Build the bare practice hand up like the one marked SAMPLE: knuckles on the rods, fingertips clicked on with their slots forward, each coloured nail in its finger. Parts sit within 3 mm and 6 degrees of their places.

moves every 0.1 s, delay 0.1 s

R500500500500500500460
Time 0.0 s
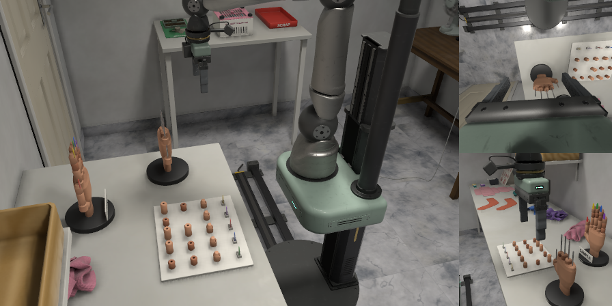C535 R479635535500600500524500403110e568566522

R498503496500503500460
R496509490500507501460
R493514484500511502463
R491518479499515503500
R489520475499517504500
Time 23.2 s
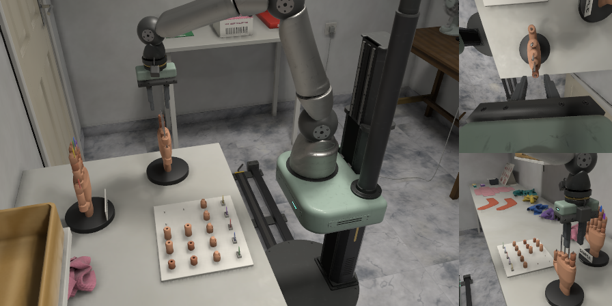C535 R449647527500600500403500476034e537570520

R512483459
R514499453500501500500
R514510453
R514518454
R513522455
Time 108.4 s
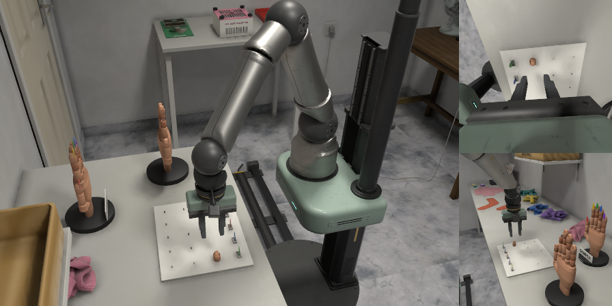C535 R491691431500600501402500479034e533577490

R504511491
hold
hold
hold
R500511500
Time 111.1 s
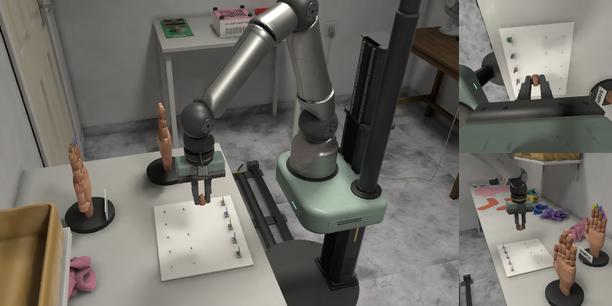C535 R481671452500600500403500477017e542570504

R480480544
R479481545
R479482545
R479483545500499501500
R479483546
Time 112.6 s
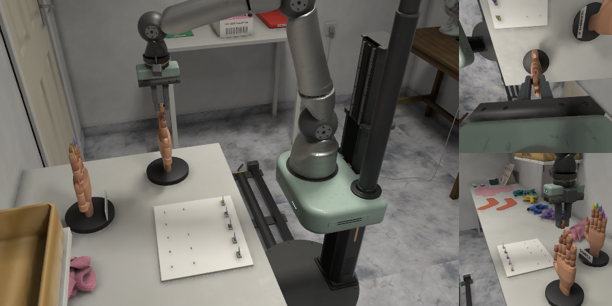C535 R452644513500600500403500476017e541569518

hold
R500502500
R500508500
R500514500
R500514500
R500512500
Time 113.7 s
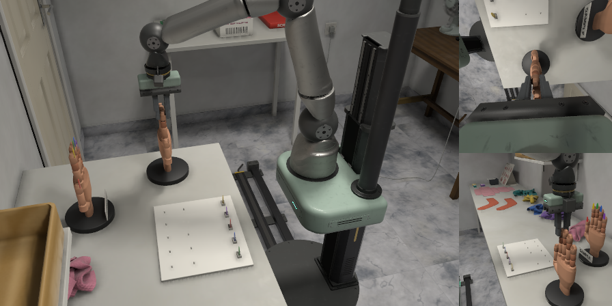C535 R453652513499600500403499476017e540569518

R500511500
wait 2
R500505500
R500499500
R500498500
hold
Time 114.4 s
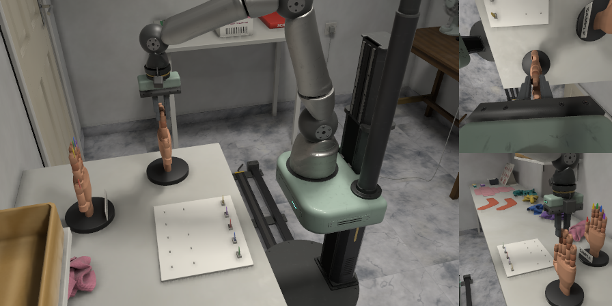C535 R453652513500600500403500476017e540570518

hold
R500498500500500500517
hold
hold
hold
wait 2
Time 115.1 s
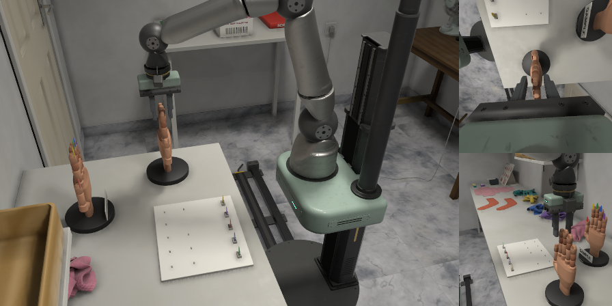C535 R453651513500600500403500476034e540569518

R500486500
R503474497
R515482482
R526499467
R532513462500501500500
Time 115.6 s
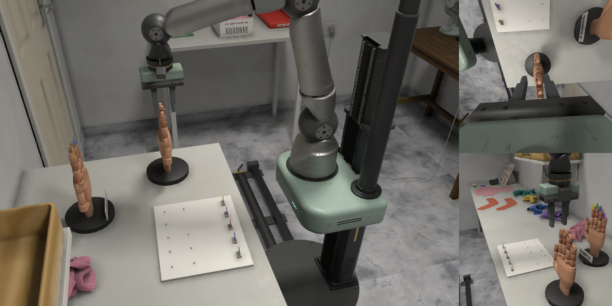C535 R459645505500600500403500476034e546568517

R532521463500501500482
R531525463
R531527463
R530529464500501500500
R529530465
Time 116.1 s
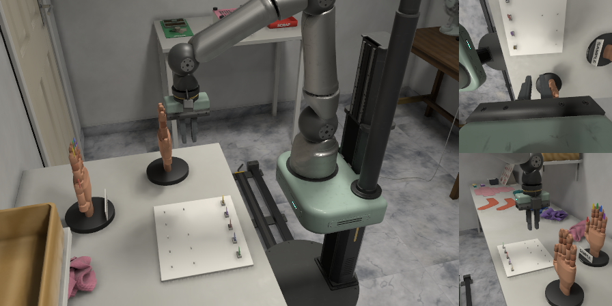C535 R478661483500600501403500477016e554566516

R529531466499501499500
R528532467
R527534467
R527535468
R525536470500501500500
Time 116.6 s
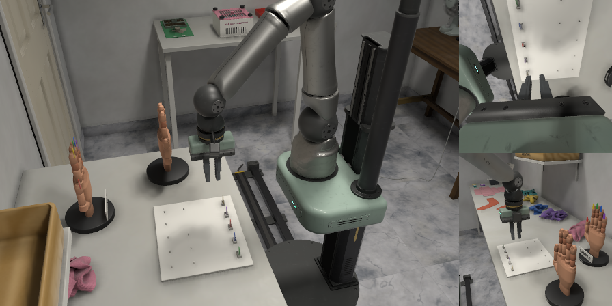C535 R492678466500600500402500478016e551567511

R523536472
R518530479
R512522487
R506512493
hold
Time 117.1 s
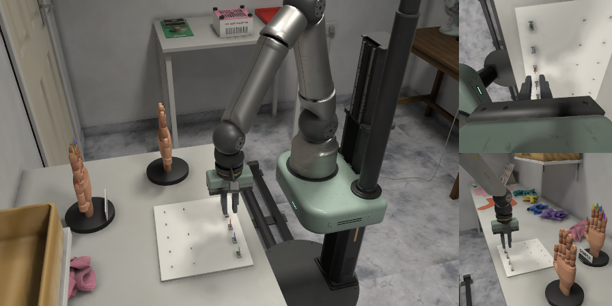C535 R501692456500600500402500479016e544570504

R500500500
hold
R500502500
R500509500
R500516500
R499518500e486505495
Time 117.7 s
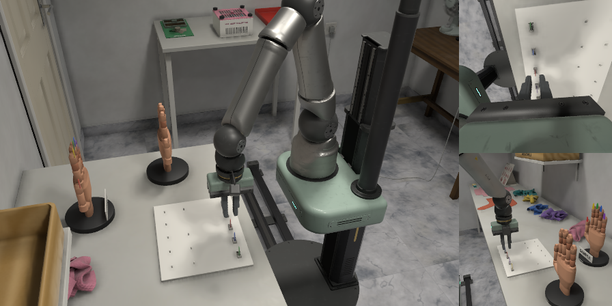C535 R500696456500600500402500479016e542571502

R500516500
R500509500
R500503500
hold
R500500500500500500484
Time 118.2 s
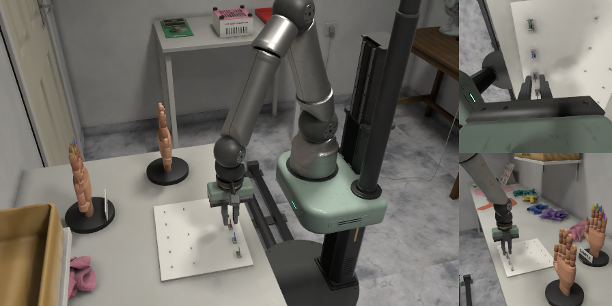C535 R500700456500600500402500479016e538572501

hold
hold
hold
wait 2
R500489500
R499476501
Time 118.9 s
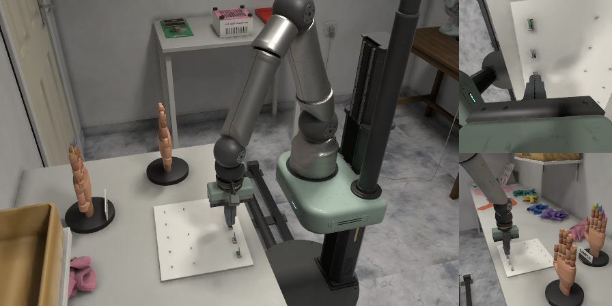C535 R500698456500600500402500479001e539572501

R495465505
R490460511
R484459518500500499500
R480462523
R476467526500499499500
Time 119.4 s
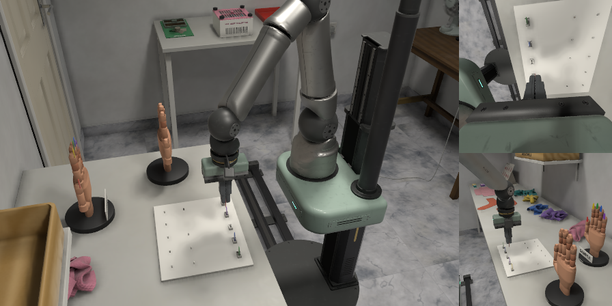C535 R494677464501600500402501479001e551567511

R474470529501499499500
R472473531501499499500
R471475532
R470478533500500499500
R469481533501499499500
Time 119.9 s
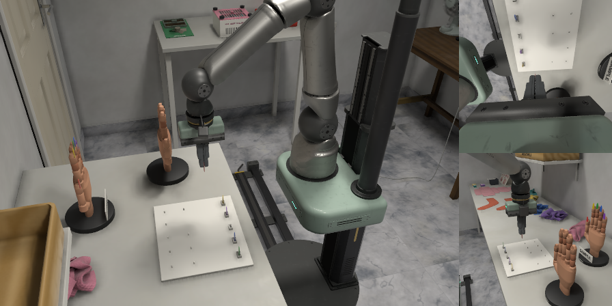C535 R478662481503600500403503477001e552567515

R468483534501499499500
R468486535
R468490536500500499500
R470493534
R475497527501499500500
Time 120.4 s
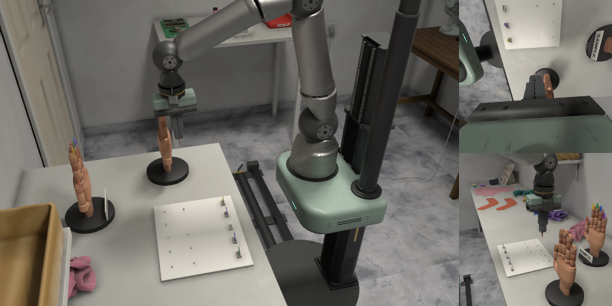C535 R462655498505600501403505476001e542569516

R483501519501499500500
R492502509
R497500503
hold
hold
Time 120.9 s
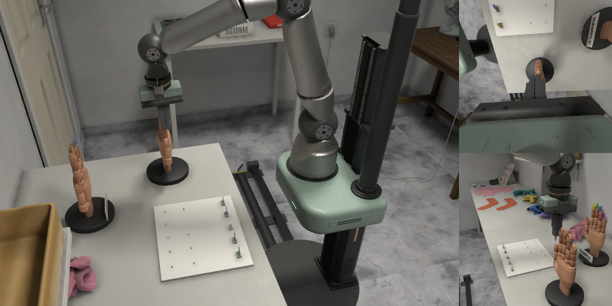C535 R455655505505600501403505476001e538570517

R501507500
R501514500
R499515500
R499513499
R500511499
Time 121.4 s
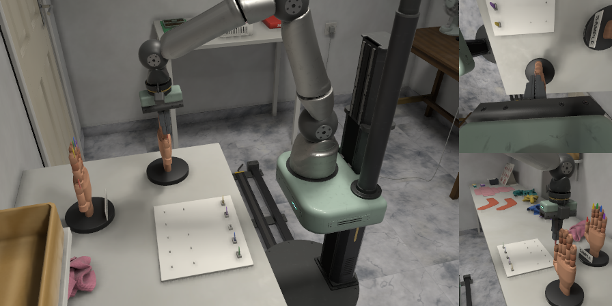C535 R455660505505600502403505476001e536571516

R500510500
R500506500
hold
R500500500
hold
R500500500500500500515
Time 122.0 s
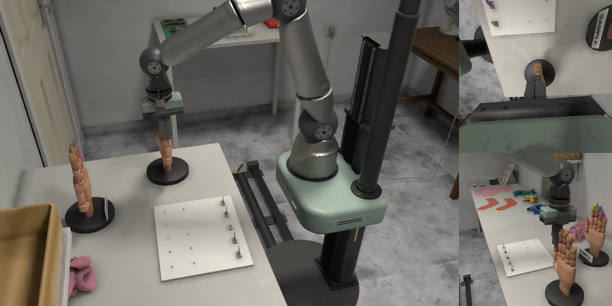C535 R455664505505600502403505476001e535571516

hold
hold
hold
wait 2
R500488500
R502478498
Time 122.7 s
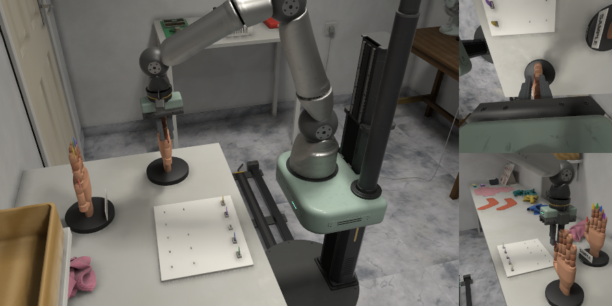C535 R455662505505600502403505476016e536571516

R514483488
R527496476500501501500
R533508471
R534516471499501501500
R533521471
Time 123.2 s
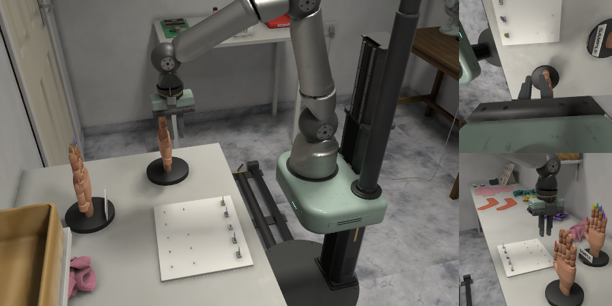C535 R469661493503600501403504477016e547568516

R533522471500500501500
R531524472500501501500
R531526474
R529528475
R528530475499500501500
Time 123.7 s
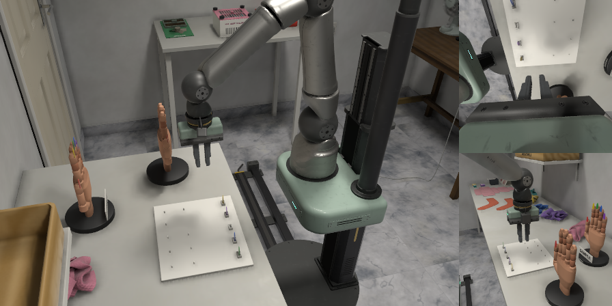C535 R487676478502600501403502478016e552567514

R526532477499501501500
R523532480500501501500
R516528486
R510520491
R504511496499500500500
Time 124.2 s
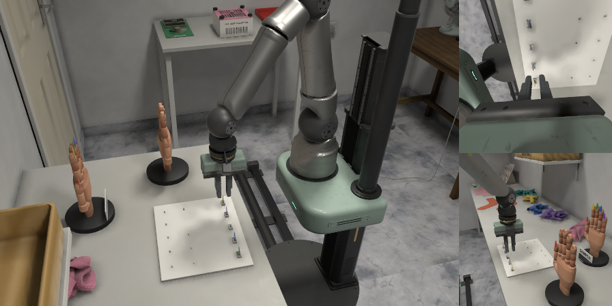C535 R497690469500600501402501479016e547568509

R501503499
hold
hold
R500509500
R500517500
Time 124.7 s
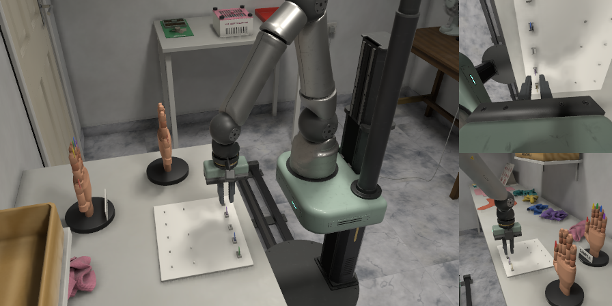C535 R498692469500600500402500479016e545569508

R500519500
R500515500
R500509500
hold
hold
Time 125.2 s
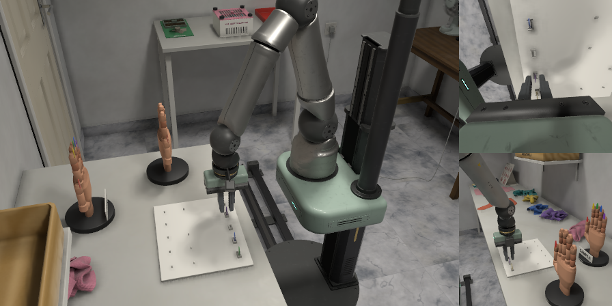C535 R498700469500600500402500479016e540571505

R500500500500500500484
hold
hold
hold
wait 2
R500488500
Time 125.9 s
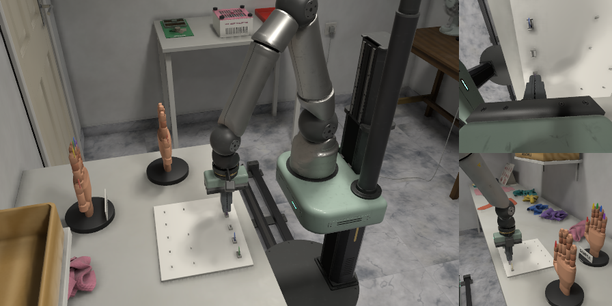C535 R498700469500600500402500479001e540571505

R499475501
R497464504
R493457508
R490453513
R486455517501499499500
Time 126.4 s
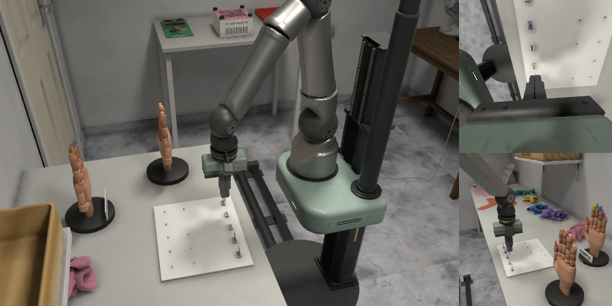C535 R496682471500600500402500479001e554567513

R483457521
R482458523
R481460525500500499500
R479462527
R478464528
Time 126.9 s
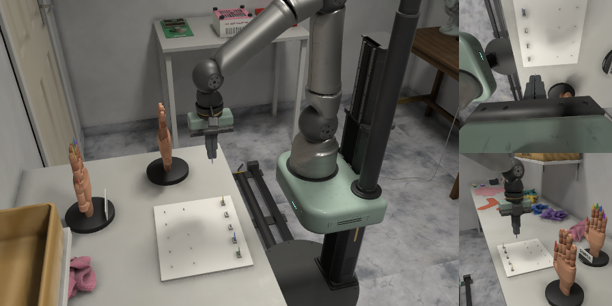C535 R485657485502600500402502478001e562566518

R478465529501499499500
R477467530
R475468531
R475471532
R473473533
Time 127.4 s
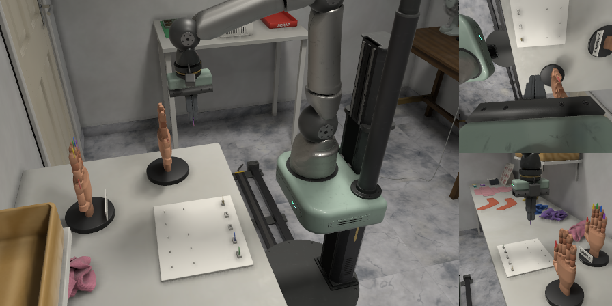C535 R473639500503600501403503477001e558566519

R472476535500499499500
R472481537
R470489538
R470499538
R474516533501500499500
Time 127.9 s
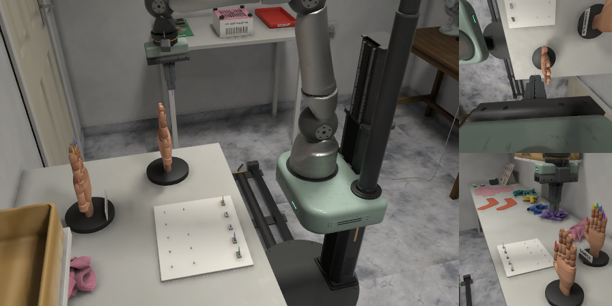C535 R457629521504600500403504476001e543569520

R481529526
R488530516
R495524507500499500500
R499513502
R500505500
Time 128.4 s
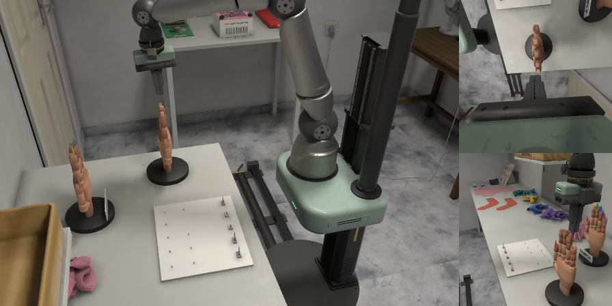C535 R449642531505600501403505475001e535571520

hold
hold
R500506500
R500513500
R500515500
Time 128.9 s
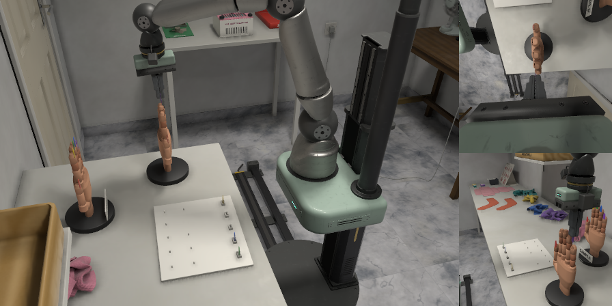C535 R449647531505600501403505475001e535571520

R500513499
R500511499
R500510500
hold
R500502500
